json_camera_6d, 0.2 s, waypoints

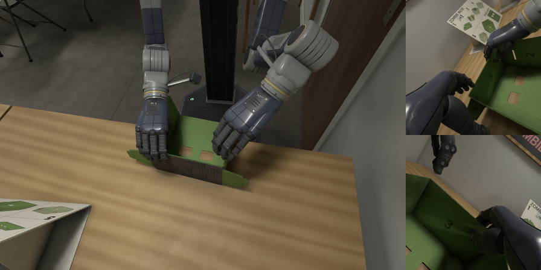R -99 47 604, 6 88 47, -4 47 -88, 0, tips 17 59 117, 20 73 124, 4 66 125, -13 65 121, -27 68 109. L 73 7 539, -7 61 79, 82 -41 40, 84, tips 14 3 125, 21 -96 125, 4 -97 125, -12 -96 121, -27 -96 107. Base. Camera 601, -7 -55 -83
{"right": {"position": [-0.099, 0.047, 0.604], "rotation": [0.997, -0.035, -0.065, -0.041, 0.469, -0.882], "gripper": 0.000, "thumb": [0.017, 0.059, 0.117], "index": [0.020, 0.073, 0.124], "middle": [0.004, 0.066, 0.125], "ring": [-0.013, 0.065, 0.121], "little": [-0.027, 0.068, 0.109]}, "left": {"position": [0.073, 0.007, 0.539], "rotation": [-0.564, -0.677, 0.473, 0.823, -0.409, 0.395], "gripper": 0.084, "thumb": [0.014, 0.003, 0.125], "index": [0.021, -0.096, 0.125], "middle": [0.004, -0.097, 0.125], "ring": [-0.012, -0.096, 0.121], "little": [-0.027, -0.096, 0.107]}, "base": [0.000, 0.000, 0.000]}

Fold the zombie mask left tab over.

{"right": {"position": [-0.098, 0.055, 0.614], "rotation": [0.998, -0.036, -0.054, -0.029, 0.485, -0.874], "gripper": 0.000, "thumb": [0.018, 0.072, 0.108], "index": [0.020, 0.059, 0.121], "middle": [0.004, 0.057, 0.121], "ring": [-0.012, 0.064, 0.120], "little": [-0.027, 0.068, 0.109]}, "left": {"position": [0.089, 0.048, 0.521], "rotation": [-0.517, -0.746, 0.419, 0.840, -0.347, 0.418], "gripper": 0.084, "thumb": [0.015, 0.002, 0.125], "index": [0.021, -0.095, 0.125], "middle": [0.004, -0.097, 0.125], "ring": [-0.012, -0.096, 0.121], "little": [-0.028, -0.097, 0.106]}, "base": [0.000, 0.000, 0.000]}
